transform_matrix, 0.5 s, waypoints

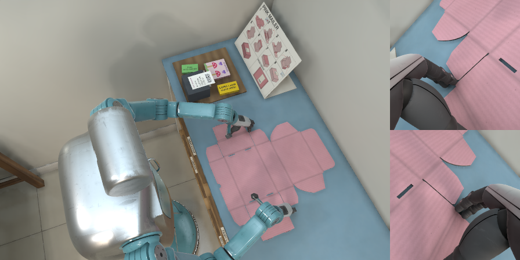R 539 -196 21, -13 0 -99, 99 0 -13, 96, tips 15 -7 124, 22 104 123, 4 105 125. L 542 203 21, -12 0 -99, -99 0 12, 95, tips 15 8 124, 21 -99 126, 5 -106 125. Base. Camera 189 -352 1354, 11 43 -90, 94 -33 -4
right matrix: 0.003 0.992 -0.126 0.539 1.000 -0.003 0.000 -0.196 -0.001 -0.126 -0.992 0.021; gripper: 0.096; thumb: 0.015 -0.007 0.124; index: 0.022 0.104 0.123; middle: 0.004 0.105 0.125
left matrix: -0.004 -0.993 -0.122 0.542 -1.000 0.004 -0.002 0.203 0.003 0.122 -0.993 0.021; gripper: 0.095; thumb: 0.015 0.008 0.124; index: 0.021 -0.099 0.126; middle: 0.005 -0.106 0.125
base: 0.000 0.000 0.000

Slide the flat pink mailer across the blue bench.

right matrix: 0.003 0.991 -0.137 0.533 1.000 -0.003 0.000 -0.196 0.000 -0.137 -0.991 0.020; gripper: 0.092; thumb: 0.015 -0.008 0.124; index: 0.021 0.101 0.126; middle: 0.004 0.098 0.126
left matrix: -0.007 -0.991 -0.135 0.536 -1.000 0.007 -0.003 0.203 0.004 0.135 -0.991 0.019; gripper: 0.094; thumb: 0.015 0.008 0.125; index: 0.022 -0.102 0.125; middle: 0.005 -0.099 0.126
base: -0.113 0.002 0.000
